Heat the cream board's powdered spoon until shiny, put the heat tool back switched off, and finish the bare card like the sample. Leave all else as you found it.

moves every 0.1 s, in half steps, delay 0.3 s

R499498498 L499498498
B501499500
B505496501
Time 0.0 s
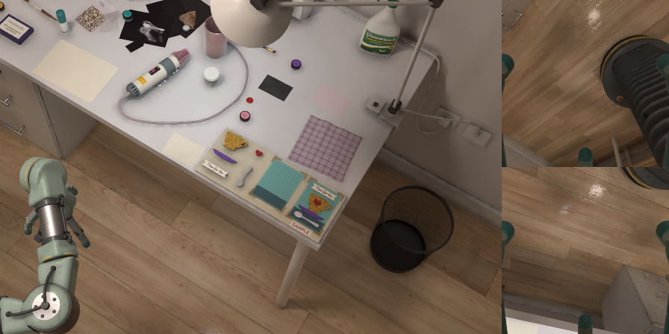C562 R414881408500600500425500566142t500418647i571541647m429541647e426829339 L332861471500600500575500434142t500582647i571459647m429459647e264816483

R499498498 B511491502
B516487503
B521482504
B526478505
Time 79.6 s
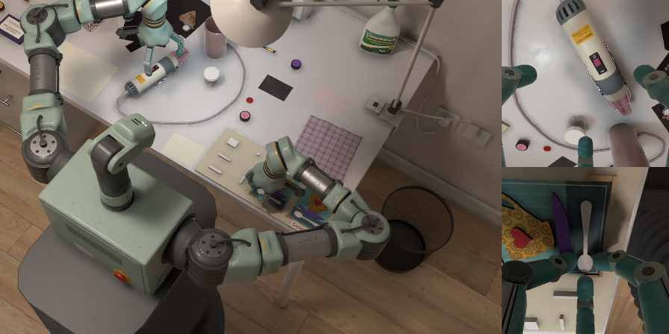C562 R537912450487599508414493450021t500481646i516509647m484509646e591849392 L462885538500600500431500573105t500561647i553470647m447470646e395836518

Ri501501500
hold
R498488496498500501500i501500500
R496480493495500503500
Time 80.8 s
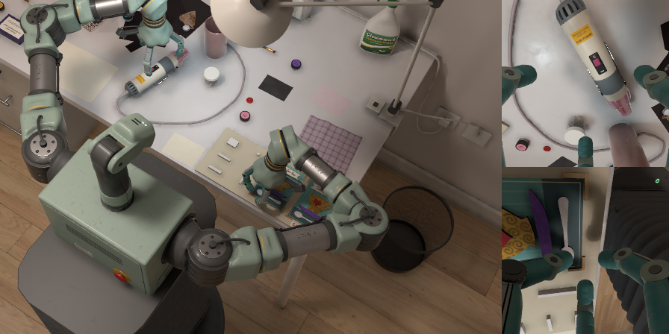C562 R535909446480597490416477451030t500477646i520512647m480511646e590847396 L462885538500600500431500573105t500561647i553470647m447470646e395836518

hold
R499506498
R498514501
R497520499
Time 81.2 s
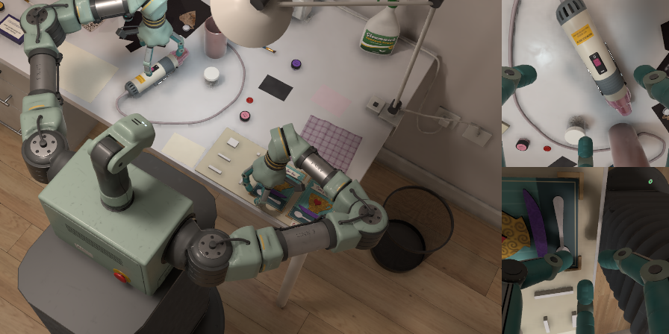C562 R535908446479597488416476452030t500477646i520512647m480511646e589846397 L462885538500600500431500573105t500561647i553470647m447470646e395836518

R497520499
R497514499
Rt500499501
hold
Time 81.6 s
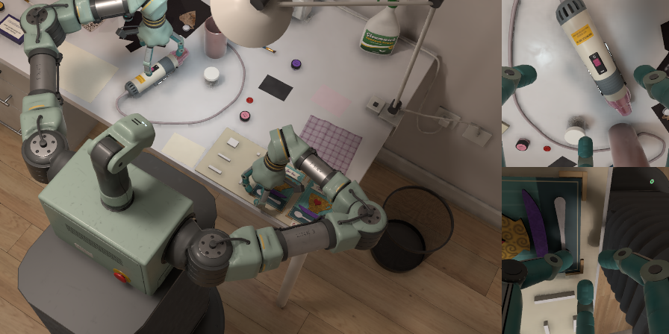C562 R534911446479597488416476452030t500477646i520512647m480511646e589848397 L462885538500600500431500573105t500561647i553470647m447470646e395836518

R498500496t500496502
R499480498
R504458500500496500500t500494503
R522436516506480495500t500496502
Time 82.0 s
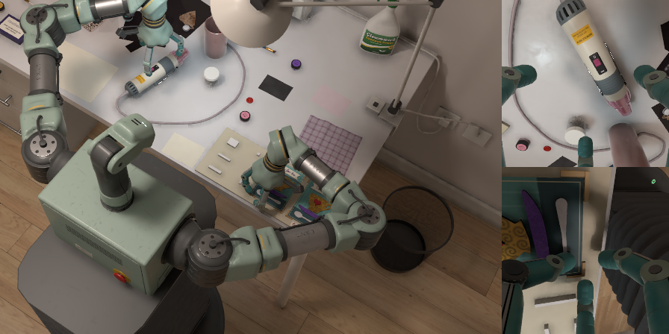C562 R534912446480597488416476452028t500480645i520512647m480511646e589848398 L461885538500600500431500573105t500561647i553470647m447470646e395836518

R544424531513462486500t500501500
R561420547519446481500t500502499
R568420552522438477500
R563430546519444481500
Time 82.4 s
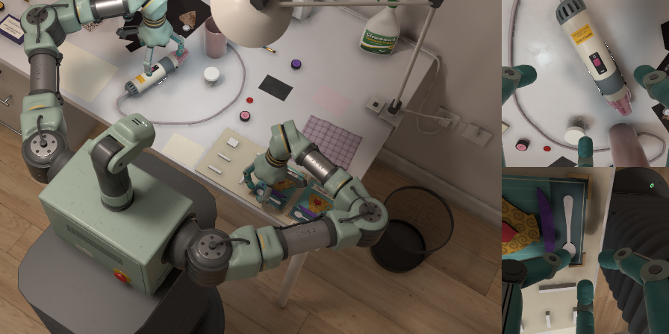C562 R537905448482598489419479446032t500474648i520512647m480511646e589845398 L462885538500600500431500573105t500561647i553470647m447470646e395836518

R551442536516454483500
R531464520
R514482509504488495500
hold
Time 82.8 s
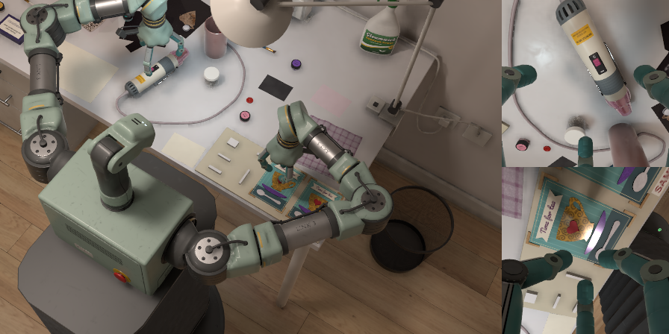C562 R548892457496600497441495420030t500477647i520512647m480511646e589831400 L461885538500600500431500573105t500561647i553470647m447470646e395836518

hold
hold
hold
hold
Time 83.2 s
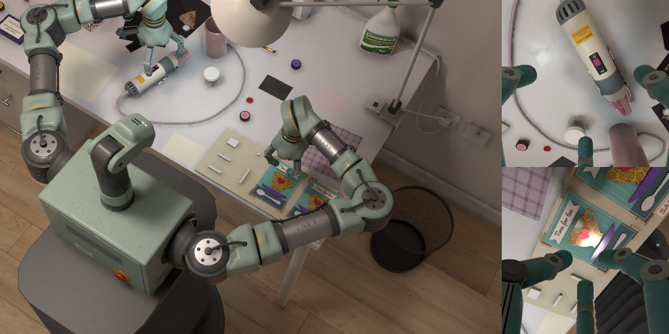C562 R551889459500600500447499415030t500477647i520512647m480511646e589827399 L462885538500600500431500573105t500561647i553470647m447470646e395836518

hold
hold
hold
hold
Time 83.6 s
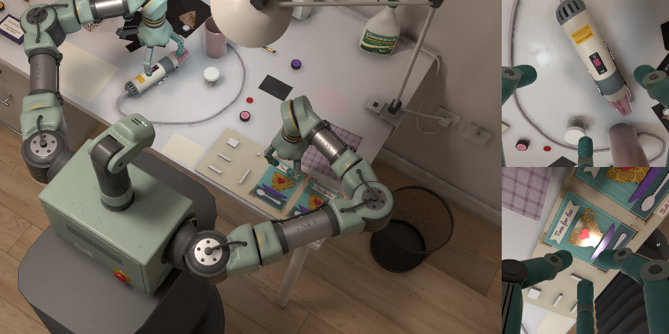C562 R551889459500600500447499415030t500477647i520512647m480511646e589827399 L462885538500600500431500573105t500561647i553470647m447470646e395836518

hold
hold
hold
hold
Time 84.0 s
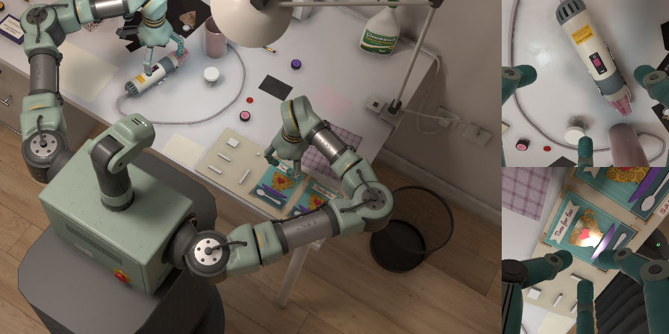C562 R551889459500600500447499415030t500477647i520512647m480511646e589827399 L462885538500600500431500573105t500561647i553470647m447470646e395836518

hold
hold
hold
hold
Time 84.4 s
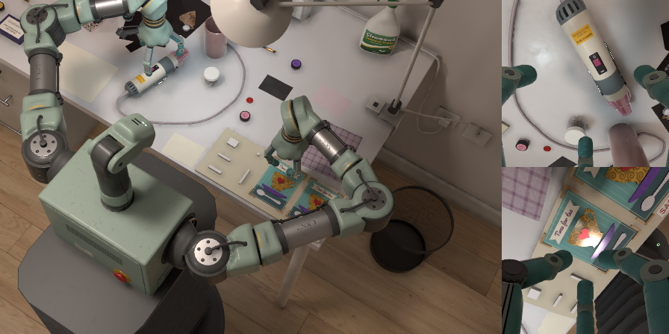C562 R551889459500600500447499415030t500477647i520512647m480511646e589827399 L462885538500600500431500573105t500561647i553470647m447470646e395836518

done
